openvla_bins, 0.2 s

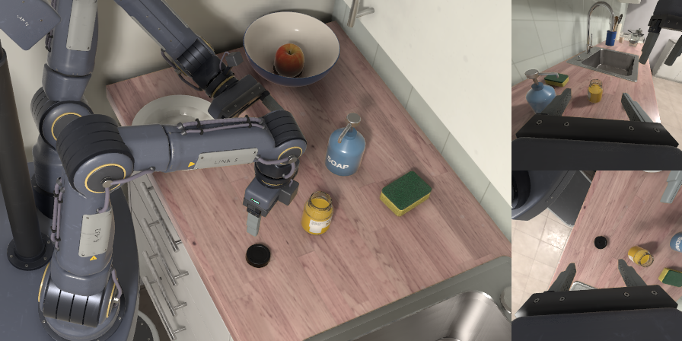R 18 75 1549, -10 57 82, 52 -67 53, 80. L 26 -72 1708, 68 72 -13, -67 55 -51, 95. Camera 1445, 9 -62 -78

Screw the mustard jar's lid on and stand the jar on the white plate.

128 137 152 126 89 75 185 139 150 134 129 125 128 220
